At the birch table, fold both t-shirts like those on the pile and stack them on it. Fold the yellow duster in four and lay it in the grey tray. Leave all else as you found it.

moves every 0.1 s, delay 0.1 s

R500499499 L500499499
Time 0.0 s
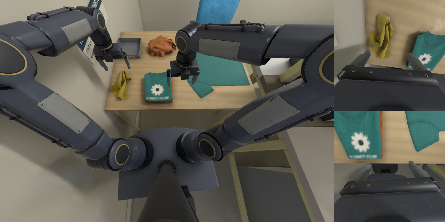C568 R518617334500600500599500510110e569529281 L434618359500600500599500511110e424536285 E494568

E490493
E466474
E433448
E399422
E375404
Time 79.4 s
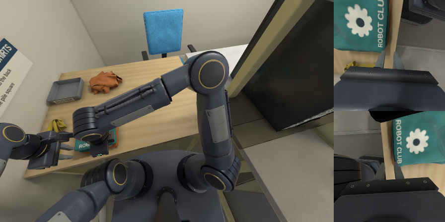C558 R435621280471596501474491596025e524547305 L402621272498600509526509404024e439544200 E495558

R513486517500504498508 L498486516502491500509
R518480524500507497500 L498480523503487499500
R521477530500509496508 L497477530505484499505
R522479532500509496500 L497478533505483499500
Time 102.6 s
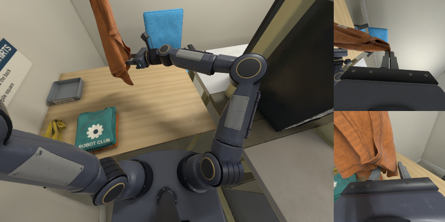C558 R447588383408526528529500596048e565560322 L450500372495538593498407538003e434530262 E495558

hold
hold
hold
R501499499500500500490
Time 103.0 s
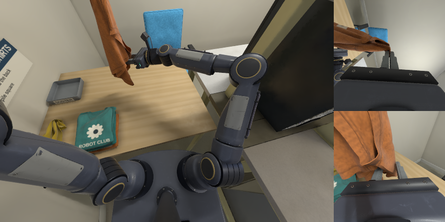C558 R447588383408526528529500596036e565560322 L450500372495538593498407538003e434530262 E495558

R501499499500500500490
R501499499500500500497
hold
hold
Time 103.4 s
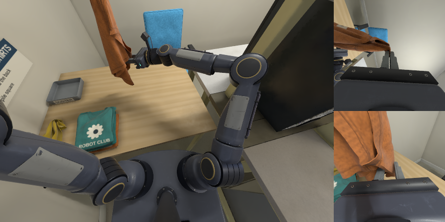C558 R447588383408526528529500596026e565559322 L450500372495538593498407538003e434530262 E495558

hold
hold
hold
R500499498500500500490
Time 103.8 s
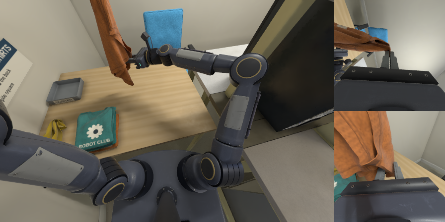C558 R447588383408526528529500596023e565559322 L450500372495538593498407538003e434530262 E495558

hold
R500499499
hold
R500500499500500500493
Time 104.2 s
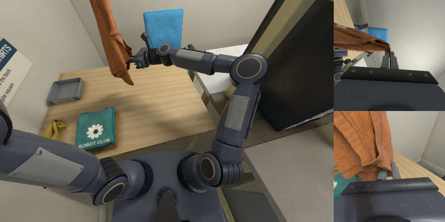C558 R447588383408526528529500596013e565559322 L450500372495538593498407538003e434530262 E495558

R500500499500500500493
hold
hold
hold
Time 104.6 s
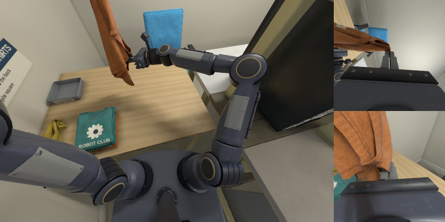C558 R447588383408526528529501596004e565559322 L450500372495538593498407538003e434530262 E495558

hold
hold
hold
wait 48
R507496500502500498500 L500500498
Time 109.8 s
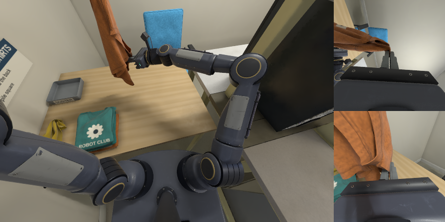C558 R447588383408526528529501596004e565559322 L450500372495538593498407538003e434530262 E495558

R515492501504501496500 L499501498
R523488501506501494500 L498503498499500500500
R527485502506501493500 L497504498
R529483503507501492500 L497505498498500500500
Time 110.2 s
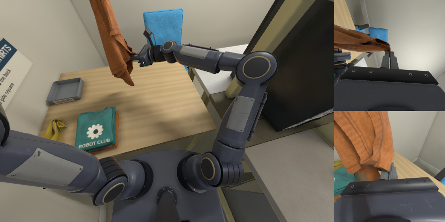C558 R453585383410530531530493595003e567556318 L449501372495539592498408539003e433530262 E495558

R529482503507502491500 L496505497
R529482502508502491500 L496506497499500500500
R528481502508501490500 L495506497499500500500
R528480503508501490500 L495507497498500499500
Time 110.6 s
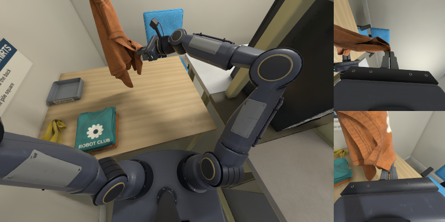C558 R465578385415537536530479593003e570548309 L448504371495540591498408540003e432530260 E495558

R527479503507501489500 L494507497497500499500
R527479502508502489500 L494508497497500499500
R526479501508502489500 L494508496498500499500
R525478501507501489500 L494509496498500498500
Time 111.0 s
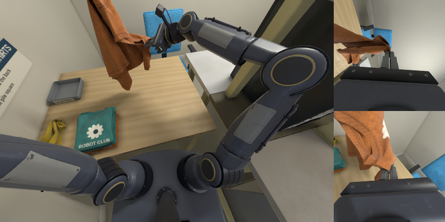C558 R478569387423546543528463589003e570541299 L445508370496544590496410544003e430530259 E495558

R525476502507501489500 L493509495
R525477502508502489500 L493509496498500499500
R524477501508502489500 L493509495498500499500
R525476501508502489500 L494509495497500498500
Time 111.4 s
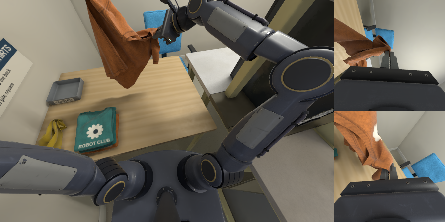C558 R487560388430552549523451584003e570538294 L442511369497547588495412546003e428531257 E495558

R525475502508501489500 L494509496
R524476502507501489500 L494509496498500499500
R524475502507501488500 L494508496498500499500
R523475501507501488500 L495507496497500498500
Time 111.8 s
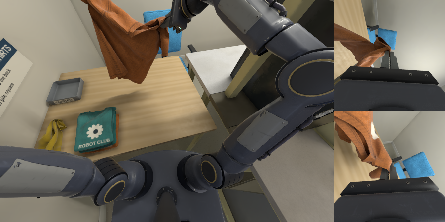C558 R497550389440557556516440578003e570537290 L439515368498549587493413549003e426531255 E495558

R523475501506501489500 L496508496497500498500
R523474501505501488500 L495508496497500499500
R522474500505501488500 L495508496498500499500
R521473500505501488500 L495508496497499499500
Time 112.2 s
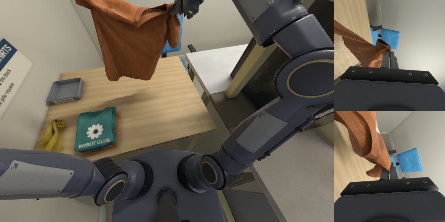C558 R506540390451561562505432573003e568536289 L437519367499553585491415553003e425531253 E495558

R522473501505501489500 L495507496497499499500
R522472501505501488500 L495507496497499499500
R521474501505501489500 L496507496498500498500
R516479500504501491500 L497505496
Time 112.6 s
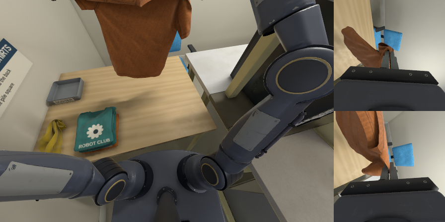C558 R515529390462564567494427568003e564536292 L435522366499556583489418556003e424531252 E495558

R512485500503501494500 L498503497499500499500
R506491499502500496500 L498502499
R503496499 L499500499
hold
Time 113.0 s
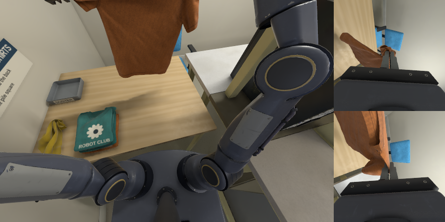C558 R519524391468565569489425565003e560536294 L435524365500557582488419557003e424531252 E495558

R501499499
hold
hold
hold
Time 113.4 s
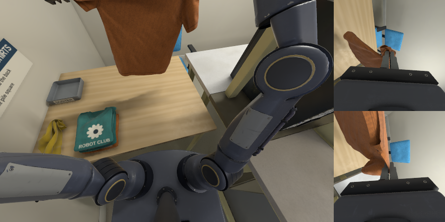C558 R519524391468565569489425565003e560536294 L435524365500557582488419557003e424531252 E495558

hold
hold
hold
hold
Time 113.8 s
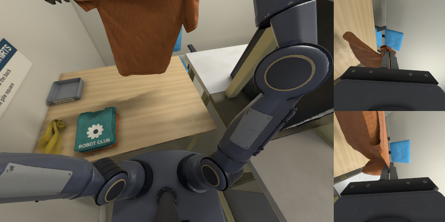C558 R519524391468565569489425565003e560536294 L435524365500557582488419557003e424531252 E495558

hold
hold
hold
hold
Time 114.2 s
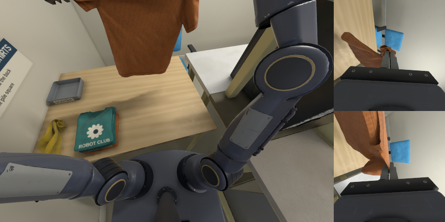C558 R519524391468565569489425565003e560536294 L435524365500557582488419557003e424531252 E495558

hold
hold
hold
hold
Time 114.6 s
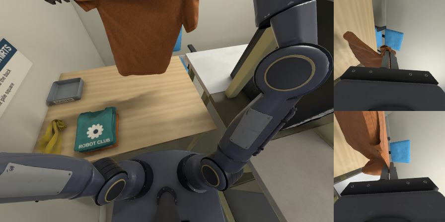C558 R519524391468565569489425565003e560536294 L435524365500557582488419557003e424531252 E495558

hold
hold
hold
hold
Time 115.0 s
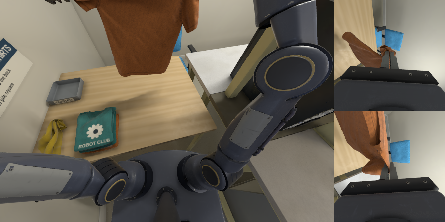C558 R519524391468565569489425565003e560536294 L435524365500557582488419557003e424531252 E495558

hold
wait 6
R499499505502501500500 L498503505500499501500
R497500512503501500500 L496507513501499501500
R495502519504501500500 L495513522501499501500
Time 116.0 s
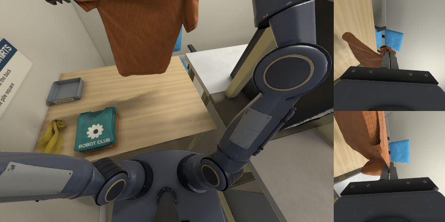C558 R519524392468564570489424564003e560537295 L434525367499557582488418557003e424531252 E495558

R494503523505501500500 L494517526502499502500
R494504524505501500500 L494519527503498502500
R494505523505501500500 L494520527503498502500
R494506523506501500500 L494523526503498502500
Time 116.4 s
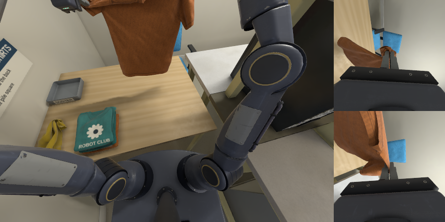C558 R516526402469559574490420559003e556539300 L432532378497555584489417554003e426531257 E495558

R495508522506501501500 L495524525503499502500
R495509521506501501500 L495525523503499502500
R495511521506501500500 L495526523502498502500
R495513520505501499500 L496528522502498502500
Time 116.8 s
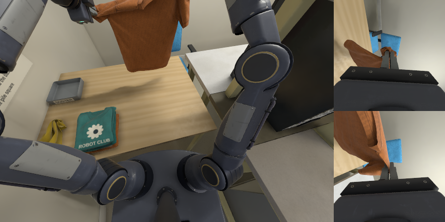C558 R513530411470553579491416553003e555541303 L430542388494551586490414551003e427531262 E495558

R496515519504501499500 L497529521501498502500
R496518518504501500500 L496529519
R496521516503501500500 L496529516500498501500
R497525512502501499500 L498532512
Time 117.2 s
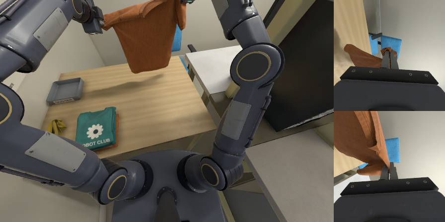C558 R511537420471549582491413548004e555543306 L428554397491550586490414550003e429532268 E495558

R499527505501502498500 L500533506499498501500
R503527491498502497500 L501530494497498501500
R506524478496501496500 L504527483496498501500
R509521470495501496500 L506522476496498501500
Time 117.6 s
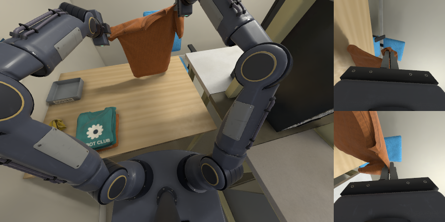C558 R511548420475550583489414549004e557542304 L428567398488553584490415552003e431533271 E495558

R509520468494501496500 L506520475495498501500
R508521469494501497500 L506520476494498501500
R508523470493501497500 L505521476493498500500
R508524470493500497500 L506522476493499500500
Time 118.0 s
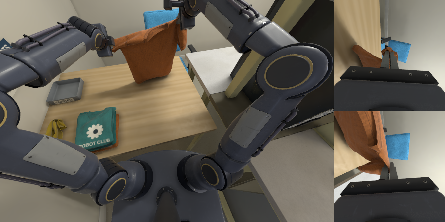C558 R514557408478557579486418556003e563537294 L431576389486558580490419557003e431531265 E495558

R508524471493500498500 L505522476493499499500
R508524471493500498500 L506522475493499499500
R508524471493500498500 L506520476493499499500
R508524471493500498500 L505521476493499499500
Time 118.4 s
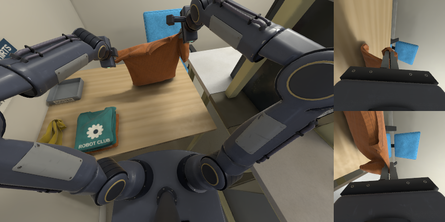C558 R517567396481565573483424563003e567534286 L433585379486565574488424564003e429531260 E495558

R507522474493500499500 L505519477493499499500
R505514482495500499500 L503513484495499500500
hold
hold
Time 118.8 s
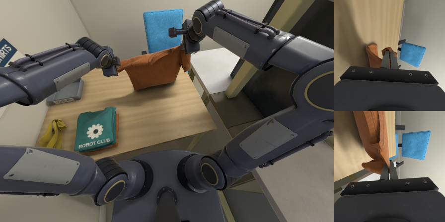C558 R520575388482571568482430569003e570533281 L435591372486571569487430570003e428531257 E495558

R500499500
L500499499
R502503495499500500500 L501502496499500500500
R504512484497500499500 L503510487496499499500
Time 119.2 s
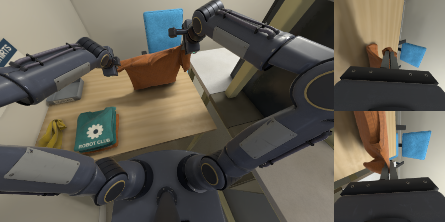C558 R520575388482571568482430569003e570533281 L435592372486571569487430570003e428531257 E495558

R507520475494500499500 L505517479494499499500
R508524471493500498500 L506520475493499499500
R508524472493500498500 L506520475493499499500
R507525471493500498500 L505520475493499499500
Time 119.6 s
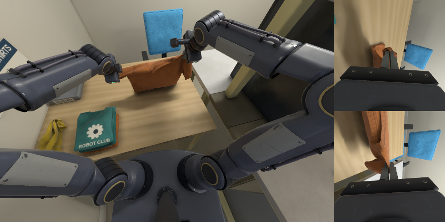C558 R522584379483577562480436574003e572533276 L437598364486577563485436575003e427531255 E495558

R507524472493500498500 L505519475493499499500
R508524472493500498500 L506519476492499499500
R508524472493500498500 L506519476492498499500
R508524472493500498500 L505519476493499499500
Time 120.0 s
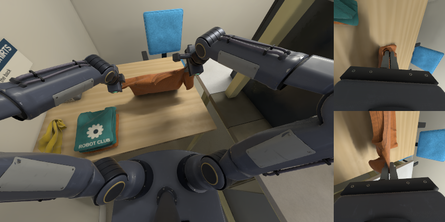C558 R526595366486583553479445581003e575532269 L440608354487584553482445582003e425531253 E495558

R507524471493500498500 L505519475493499499500
R507524471492500498500 L505519475492499498500
R507524471492500498500 L506518475492499498500
R508525472491500498500 L506518475491499498500
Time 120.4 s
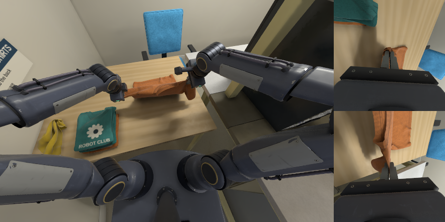C558 R528606355488589544477454586003e577532266 L442616344488589544480454587003e424531251 E495558

R508525471491500498500 L506518475491499498500
R508524471491500498500 L505518476491500498500
R508524470492500498500 L505518475491500498500
R507524471492500498500 L506517475492499498500
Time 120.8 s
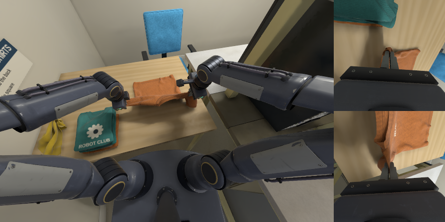C558 R532616343491594533476465591003e578532263 L445623334491594533478466591003e424531251 E495558

R507524471491500498500 L506517475492499497500
R507524472491500498500 L506517475492499497500
R508525471491500497500 L505517475491499498500
R508524471492500497500 L506516475491499498500
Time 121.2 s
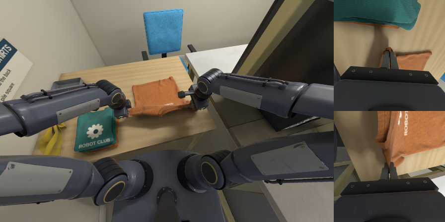C558 R534625333493597523475476594003e578532262 L447630325494597523476476594003e423531251 E495558

R508523472492500498500 L506516476491500498500
R508524471491500498500 L506516475492500498500
R507522474492499498500 L505514477492499498500
R505517479494499498500 L503511482494499498500
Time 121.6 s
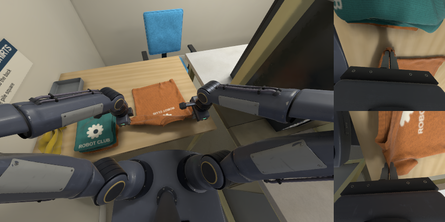C558 R537635322497599511475488596003e578532263 L450637315496599512475488596003e424531252 E495558

R503510486496500499500 L502507488496500499500
R501504493
R501501498
hold
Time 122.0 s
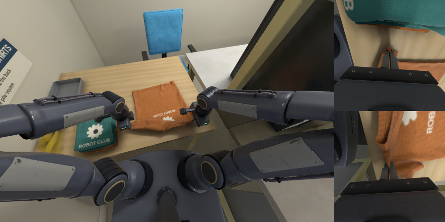C558 R539639317498600507474493596003e577532264 L450639312498600507474493596003e425531253 E495558

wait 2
R500500498 L500500498
R501500495499500500500 L501500495499500500500
R502501492498500499500 L502501491498500499500
R504501488497500499500 L503501487497500499500
